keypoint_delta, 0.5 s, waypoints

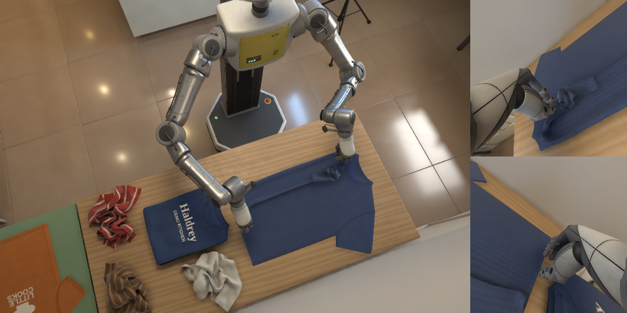R 48 1547 240, 0 100 0, 33 0 -94, 26, tips 15 30 134, 25 72 136, 6 72 136, -11 72 131. L 496 1546 539, 0 100 0, -33 0 94, 0, tips 17 -43 134, 26 -54 135, 6 -54 135, -11 -55 131. Base. Camera 2459, 0 94 33, 100 0 0

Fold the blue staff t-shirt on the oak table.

R500500500501499497498499506t500500500i500500500m500500500r500501499 L490530505498500505502500495t499509500i502489502m500492501r500492500 B500500500
